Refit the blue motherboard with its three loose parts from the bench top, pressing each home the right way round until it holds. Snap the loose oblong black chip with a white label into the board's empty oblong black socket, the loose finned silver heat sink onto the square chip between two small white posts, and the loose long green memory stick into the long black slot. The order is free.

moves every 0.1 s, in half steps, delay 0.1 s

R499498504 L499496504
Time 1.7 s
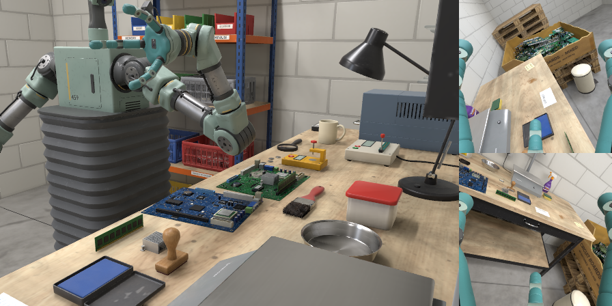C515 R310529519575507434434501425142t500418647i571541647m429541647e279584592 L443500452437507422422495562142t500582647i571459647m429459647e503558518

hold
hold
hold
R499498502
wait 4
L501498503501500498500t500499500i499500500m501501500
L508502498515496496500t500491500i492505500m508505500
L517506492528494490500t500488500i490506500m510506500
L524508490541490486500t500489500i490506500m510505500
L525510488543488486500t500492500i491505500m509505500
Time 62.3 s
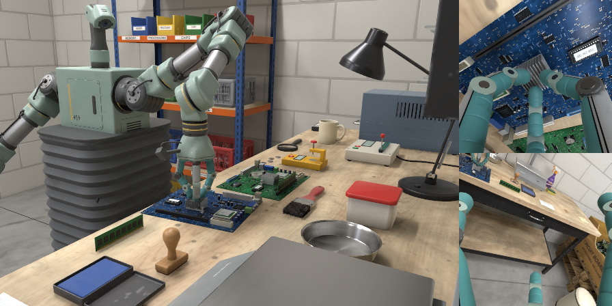C515 R310546519575507434434501425142t500418647i571541647m429541647e279602592 L479586473500600499408501539014t500514646i513492646m487493646e501486527

L501534503i500500501m499499501
L503530502t500497499i494504498m505503498
L503518502t500489494i484510490m516509491
L503504502t500481489i475515482m525515483
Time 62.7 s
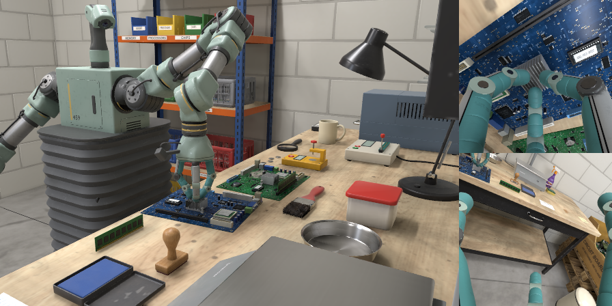C515 R310546520575507434434501425142t500418647i571541647m429541647e279602592 L479586474501600499408501539013t500513645i513492645m487492645e501487526

L507482500t500483490i479513483m522513483
L504464501t500487494i482510487m517510487
L501454503t500509505i508495505m492495505
L498456506
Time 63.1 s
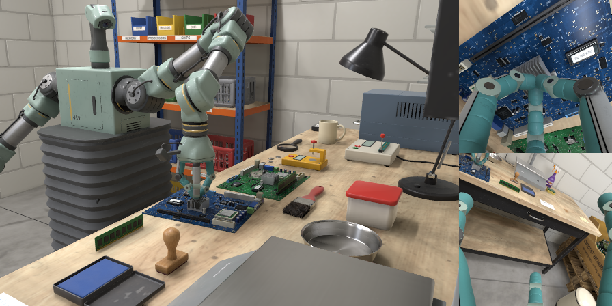C515 R310546519575507434434501425142t500418647i571541647m429541647e279602592 L479586473500600500408500539000t500507641i505497641m495497641e501486527

R497498505 L497470505
hold
hold
hold
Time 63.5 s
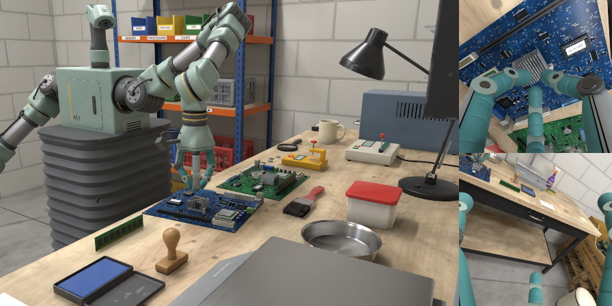C515 R310546519575507434434501425142t500418647i571541647m429541647e279602592 L479580474500600500408500539014t500515646i513493646m487493646e500483530

L501498503
L499494502t500505500i504497500m495498500
L492482494494498498500t500507500i507496500m493496500
L481470485489492495500
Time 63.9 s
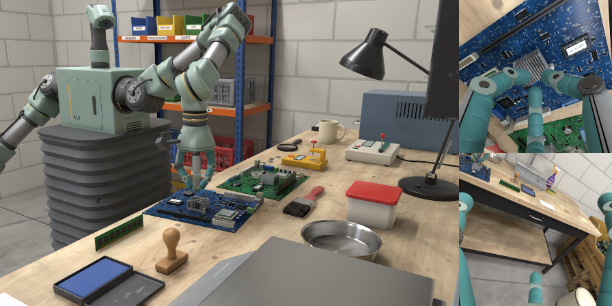C515 R310546519575507434434501425142t500418647i571541647m429541647e279602592 L479580473500600500408500539015t500516646i513492646m487492646e500483530

L471470478478486490500
L467476473469480489500
L462484470463476490500
L460488466463474494500
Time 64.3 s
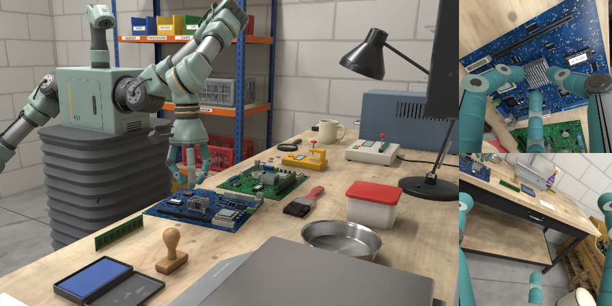C515 R310546519575507434434501425142t500418647i571541647m429541647e279602592 L476576469505599490406509532029t500522646i520489646m480489646e497479530

L455490463464472500500
L451494458466470504500
L445494449473466511500
L442496442480462515500
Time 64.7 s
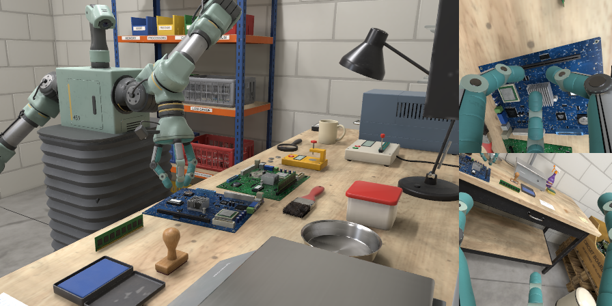C515 R310546519575507434434501425142t500418647i571541647m429541647e279602592 L469574462511595470402516514030t500523646i520488646m480488646e492476528

L440498438487460520500
L439500437490460522500
L440502438496460524500
L442504439505460525500
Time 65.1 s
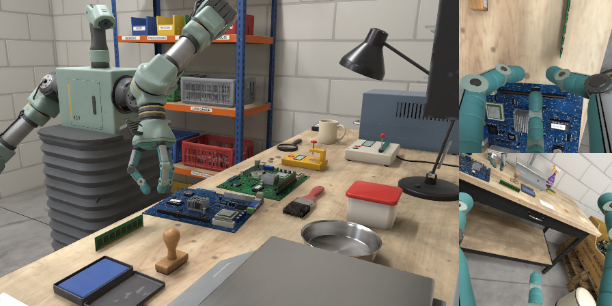C515 R310546519575507434434501425142t500418647i571541647m429541647e279602592 L458574451509593463401506490030t500523646i520488646m480488646e489479518

L449506444514464522500
L454508450524468518500
L461512457532472514500
L466516465537474513500
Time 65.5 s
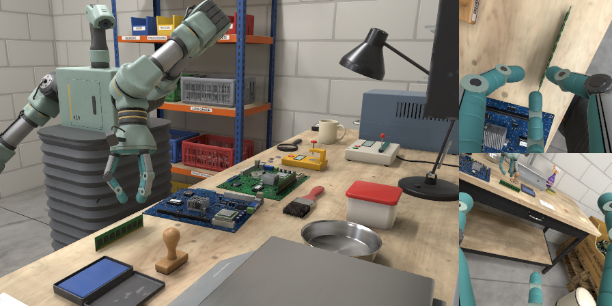C515 R310546519575507434434501425142t500418647i571541647m429541647e279602592 L449576441505596471405495468030t500523646i520488646m480488646e485485506

L473524472538476511500
L480528479535480509500
L489522491526486505500
hold
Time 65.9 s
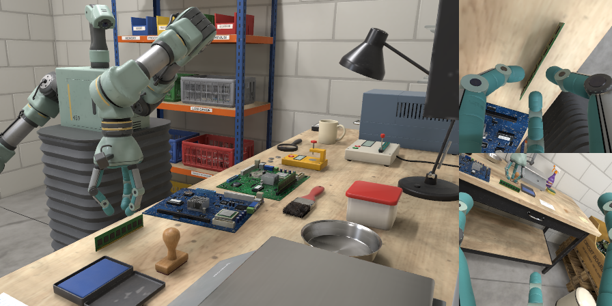C515 R310546519575507434434501425142t500418647i571541647m429541647e279602592 L444580436501600494411498454030t500523646i520488646m480488646e476491494

hold
hold
hold
L499510502
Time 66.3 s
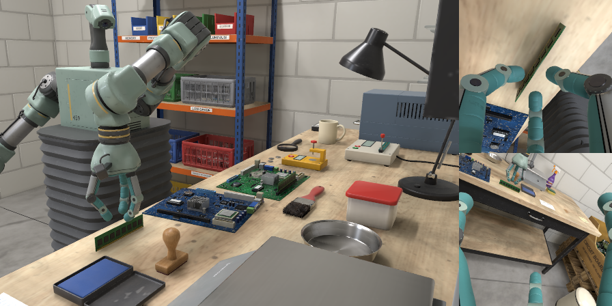C515 R310546519575507434434501425142t500418647i571541647m429541647e279602592 L443582435500600500413500451030t500523646i520488646m480488646e474492492

L497526501
L497536501
L497538501
L499530502
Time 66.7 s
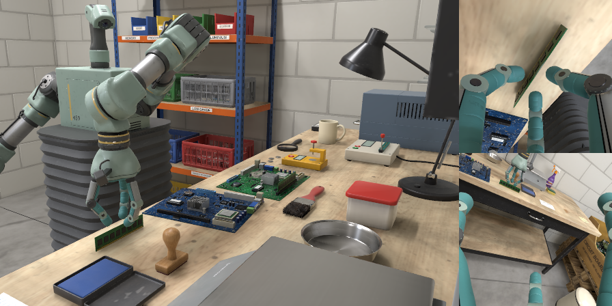C515 R310546519575507434434501425142t500418647i571541647m429541647e279602592 L443586435500600500413500451030t500523646i520488646m480488646e473494491

L501520503
L499510504
hold
hold
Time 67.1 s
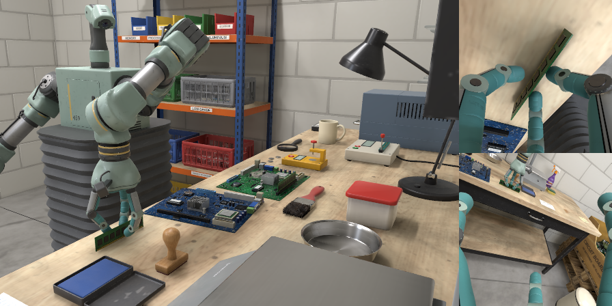C515 R310546519575507434434501425142t500418647i571541647m429541647e279602592 L443590435500600500413500451030t500523646i520488646m480488646e473497489

hold
Lt500496500i497502500m503502500
L501496503i496502500m504502500
Lt500496500
Lt500496500i496502500m504502500
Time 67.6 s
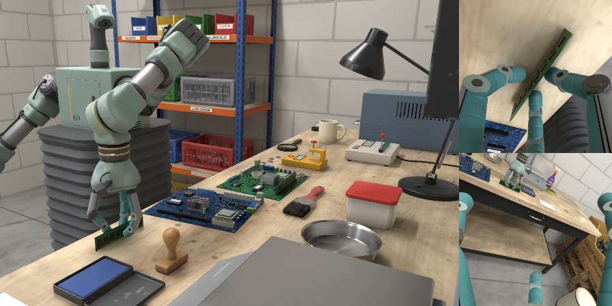C515 R310546519575507434434501425142t500418647i571541647m429541647e279602592 L443591435500600500413500451025t500520646i518490646m482490646e473497489

Lt500496500i496502500m504502500
Lt500496500i496502500m504502500
Lt500496500i496502500m504502500
Lt500496500i496502500m504502500
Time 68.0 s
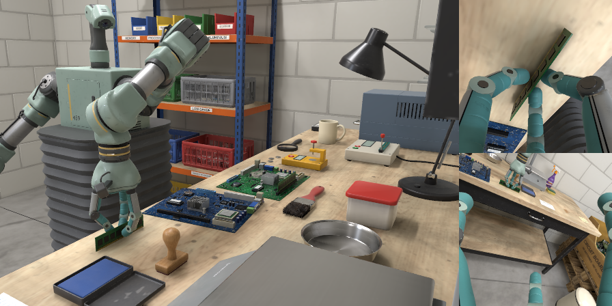C515 R310546519575507434434501425142t500418647i571541647m429541647e279602592 L443591435500600500413500451015t500515646i514492646m486492646e473497489

Lt500496500i496503500m504503500
Lt500496500i496503500m504503500
Lt500495500i500501500m504503500
Lt500501500m505502500
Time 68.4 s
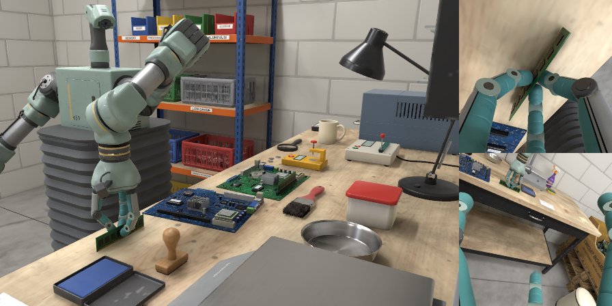C515 R310546519575507434434501425142t500418647i571541647m429541647e279602592 L443591435500600500413500451006t500511647i510494647m490495647e473497489

Lm505502500
Lt500491495i487507493m510505493
Lt500475484i469517476m528515475
Lt500464472i458523455m538522454
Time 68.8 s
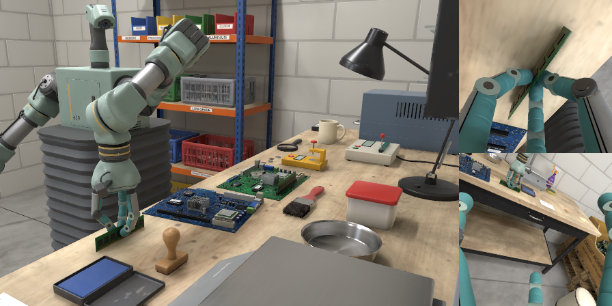C515 R310546519575507434434501425142t500418647i571541647m429541647e279602592 L443591435500600500413500451003t500510646i511495647m494497647e473497489

Lt500463468i457525448m540523449
Lt500465469
hold
hold
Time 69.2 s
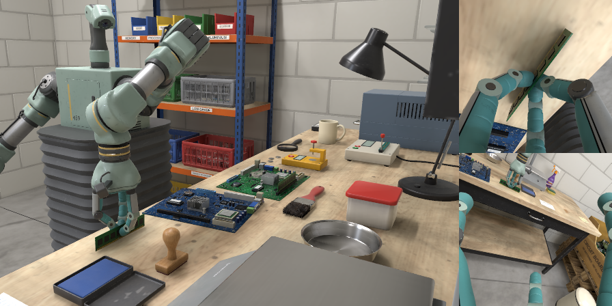C515 R310546519575507434434501425142t500418647i571541647m429541647e279602592 L443591435500600500413500451000t500505644i509495646m495497645e473497489

L501472506497502501500
L503450507493506500500
L505440511485514497500
L508448513476522496500
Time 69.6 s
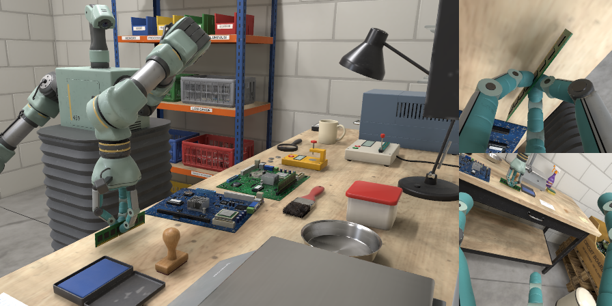C515 R310546519575507434434501425142t500418647i571541647m429541647e279602592 L443588435500600499412499452000t500505644i509495646m495497645e474495491

L510458517471528493500
L515462520470532492500
L519464525469534489500
L523468527473534487500
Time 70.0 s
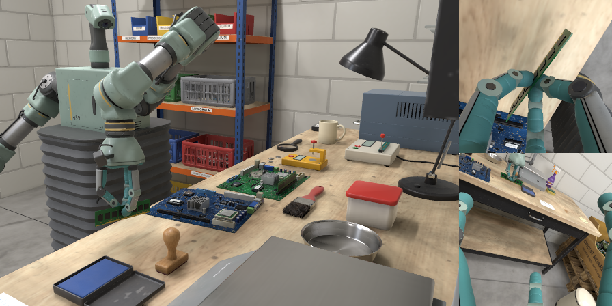C515 R310546519575507434434501425142t500418647i571541647m429541647e279602592 L445580437502599483406496466000t500505644i509495646m495497645e480489499

L527472532477536484500
L530474534481536482500
L535478538489538481500
L539480538495540479500
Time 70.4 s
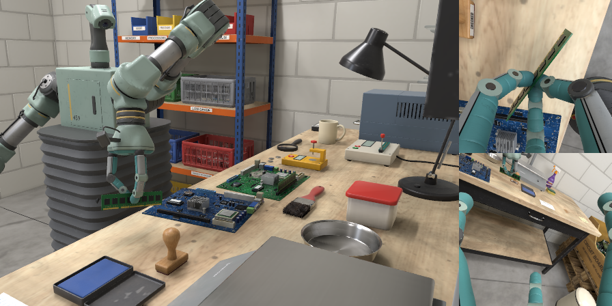C515 R310546519575507434434501425142t500418647i571541647m429541647e279602592 L449575441505594468401501487000t500505644i509495646m495497645e485484508

L541486539500540478500
L541488539503540481500
L543494541506540480500
L543496541506540480500
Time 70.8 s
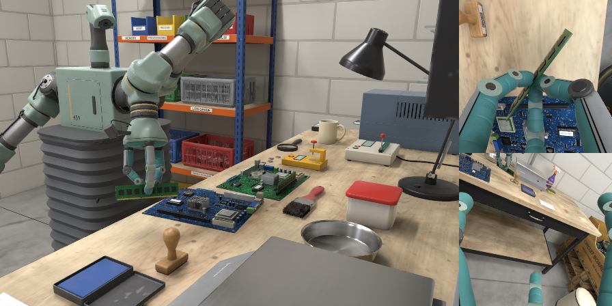C515 R310546519575507434434501425142t500418647i571541647m429541647e279602592 L456573447508593464401512511000t500505644i509495646m495497645e489480516

L543500541506540480500
L541502539509540482500
L540506537513540485500
L539510536518540488500
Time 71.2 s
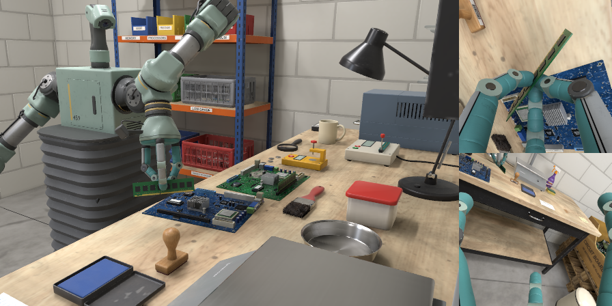C515 R310546519575507434434501425142t500418647i571541647m429541647e279602592 L464573454510593466409522535000t500505644i509495646m495497645e491478522

L537516532522540493500
L533522529526538498500
L528528523527538503500
L522532517527536506500
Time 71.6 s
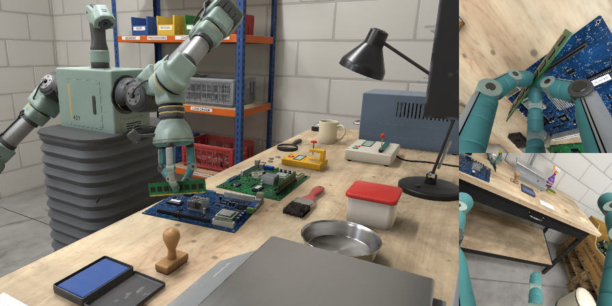C515 R310546519575507434434501425142t500418647i571541647m429541647e279602592 L470576459508597475421521558000t500505644i509495646m495497645e494479526

L515536510528536509500
L508536506524534511500
L502526504518524509500
hold
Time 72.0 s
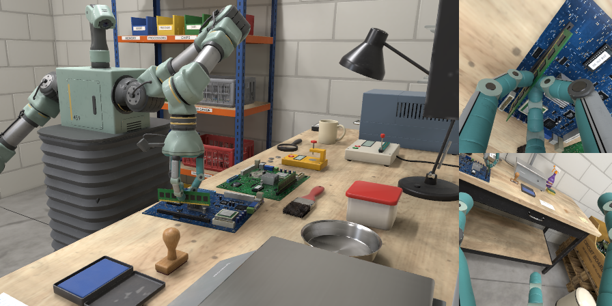C515 R310546519575507434434501425142t500418647i571541647m429541647e279602592 L473582462499600490435507575000t500505644i509495646m495497645e499487523

L499500504502504501500
hold
hold
L498508503497500493500
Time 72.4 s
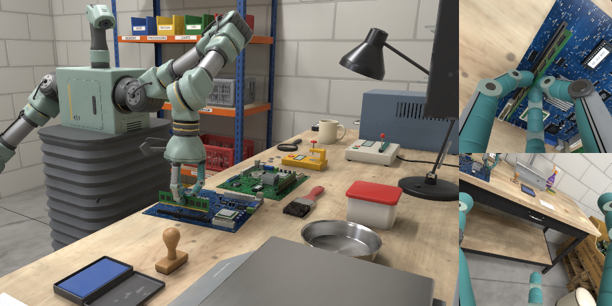C515 R310546519575507434434501425142t500418647i571541647m429541647e279602592 L473584462496600494439502579000t500505644i509495646m495497645e500489521

L497518505497498491500
L497520505497498491500
L497514505
L498506503
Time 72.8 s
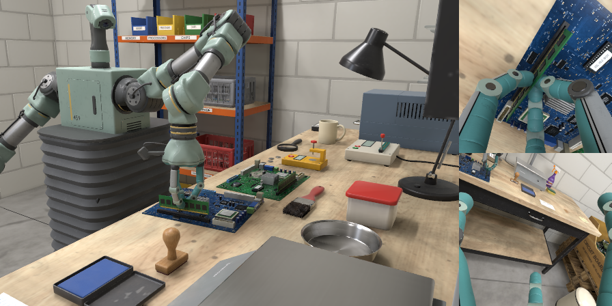C515 R310546519575507434434501425142t500418647i571541647m429541647e279602592 L473587462500600493438506579000t500505644i509495646m495497645e499489520

L499502502
hold
L499498502
L498498503
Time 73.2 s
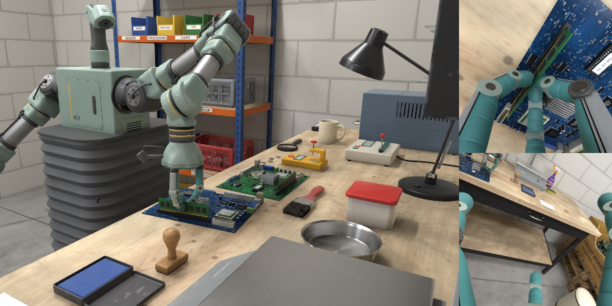C515 R310546519575507434434501425142t500418647i571541647m429541647e279602592 L473588462501600492438507578000t500505644i509495646m495497645e498489519

L497498505
L497500505501502503500
L499502504501502506500
L502504501503500507500
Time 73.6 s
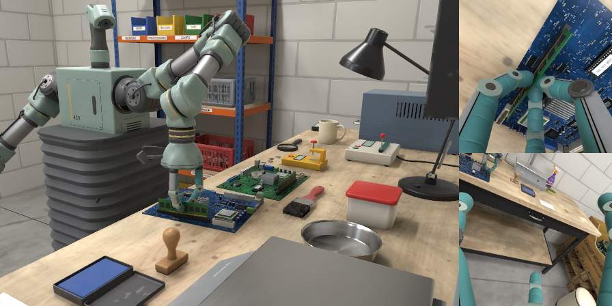C515 R310546519575507434434501425142t500418647i571541647m429541647e279602592 L473588462501600492439506579000t500505644i509495646m495497645e498489519

L503504502
L502502501502500504500
hold
hold
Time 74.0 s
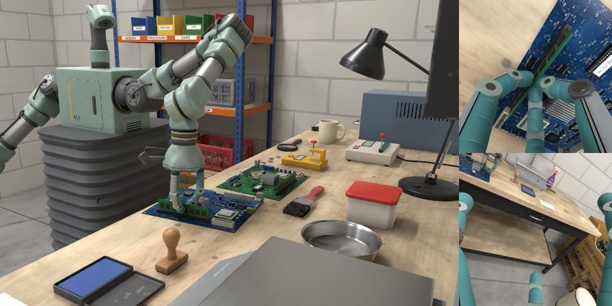C515 R310546519575507434434501425142t500418647i571541647m429541647e279602592 L473589462497600494439503579000t500505644i509495646m496497645e500491519

hold
L501508503
L501516503
L501524503i458524449m539523450
L501530503
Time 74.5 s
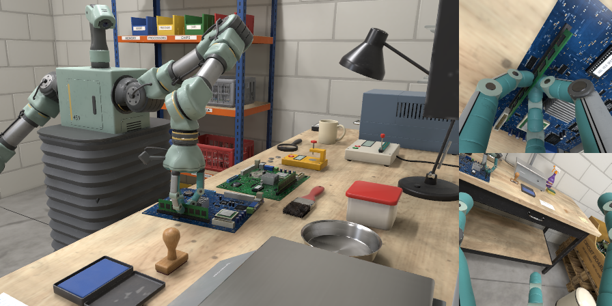C515 R310546519575507434434501425142t500418647i571541647m429541647e279602592 L473590462497600494439503579000t500505644i509495646m496497645e500492519

L501530503i458525450
L501528503
L501518503t500467471
L501504503
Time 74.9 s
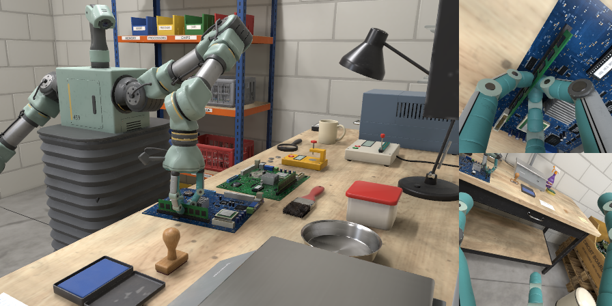C515 R310546520575507434434501425142t500418647i571541647m429541647e279602592 L473590462497600493439504579000t500505644i508495645m496497645e500492518

L501496503
L501490503
L501490503
hold
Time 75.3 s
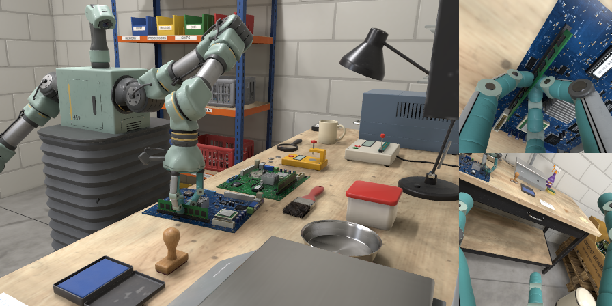C515 R310546519575507434434501425142t500418647i571541647m429541647e279602592 L473590462497600494439502579000t500505644i508495645m496497645e500492519

hold
hold
hold
hold
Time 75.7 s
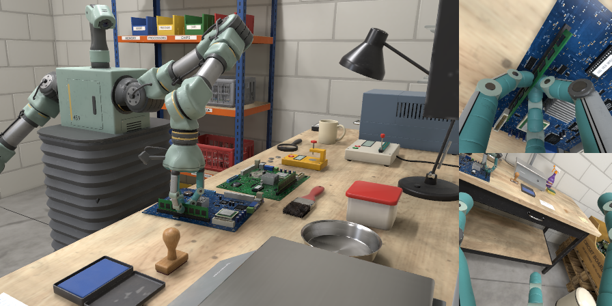C515 R310546519575507434434501425142t500418647i571541647m429541647e278602592 L473589462497600494439502579000t500505644i508495645m496497645e500491519

L501498503t500468472i459524452m538522453
L501500503t500480485i469518472m527516473
Lt500502498i493504494m503502495
Lt500515503i509495501m487493502
L499486504t500514503i510494501m487492502
L499472504t500513503i510493502m488492503
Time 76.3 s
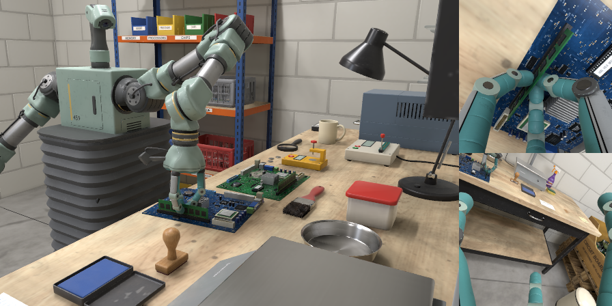C515 R310546519575507434434501425142t500418647i571541647m429541647e278602592 L473590462497600494439503579004t500510644i511494645m493497644e500492519

L498450503t500505501i505497501m494496501
L498434503497500498500t500501500i501499500
L496424509487500494500i499501500
L494420516476500489500e479438556
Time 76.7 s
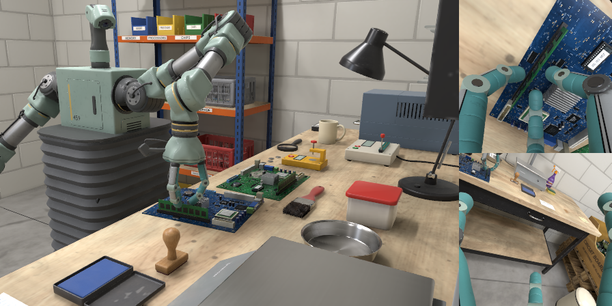C515 R310546519575507434434501425142t500418647i571541647m429541647e279602592 L473583462497600494439503579028t500522647i519489647m481490646e499488522

L494420520467500488500m501500500e478432569
L493418522466500487500e486444575
L493418522466500487500e502468576
L492424519466500487500e515490570
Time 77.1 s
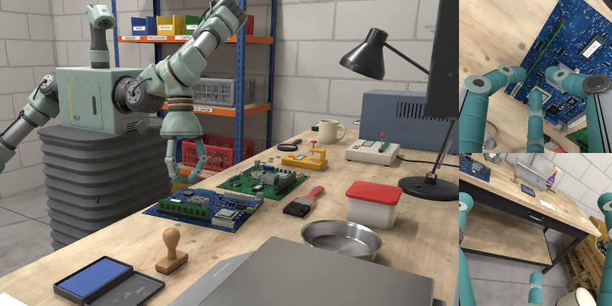C515 R310546519575507434434501425142t500418647i571541647m429541647e278602592 L472570464504597478440520577026t500521647i518490647m482489646e496477533

L497446512475500491500e515500549
L498472506e507502522
Le502502501
hold
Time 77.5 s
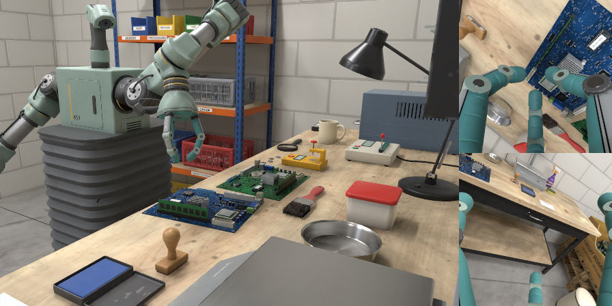C515 R310546519575507434434501425142t500418647i571541647m429541647e279602592 L471560466509592462441536573026t500521647i518490647m482489646e499476543

hold
hold
hold
hold
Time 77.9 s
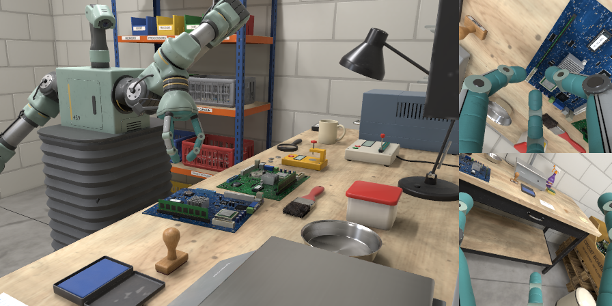C515 R310546519575507434434501425142t500418647i571541647m429541647e279602592 L471560466510592463441536573026t500521647i518490647m482489646e499476543

hold
hold
hold
hold
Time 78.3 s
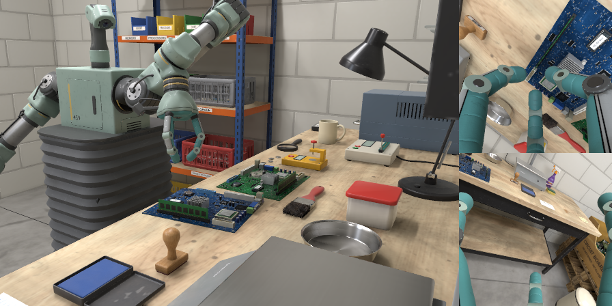C515 R310546519575507434434501425142t500418647i571541647m429541647e279602592 L471560466509592463441536573026t500521647i518490647m482489646e499476543

hold
hold
hold
hold
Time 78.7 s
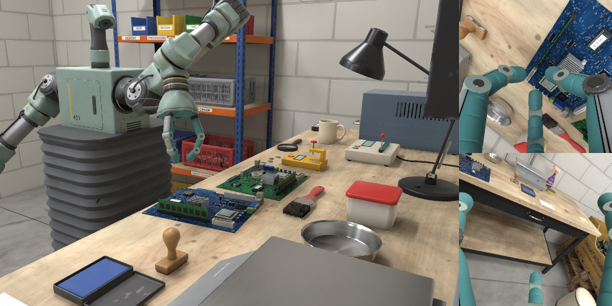C515 R310546519575507434434501425142t500418647i571541647m429541647e279602592 L471560466509592463441536573026t500521647i518490647m482489646e499476543

done
